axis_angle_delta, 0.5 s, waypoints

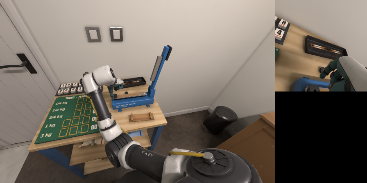R 566 -217 118, -1 -1 -100, 72 -69 0, 34, tips 14 14 124, 16 81 125, 7 44 67, -10 41 59, -22 40 54. Base. Head -35 37. Camera 112 -51 555, 59 -45 -67, -56 -82 6

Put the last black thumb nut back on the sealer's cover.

position: 4.2 -6.0 1.4; rotation: -0.69 0.72 0.03 16.3; gripper: 3.5; thumb: 0.0 -0.2 0.0; index: -0.1 0.0 0.0; middle: -0.1 -0.1 0.7; ring: 0.0 0.0 0.5; little: 0.1 -0.1 0.6
base: 0.0 0.0 0.0
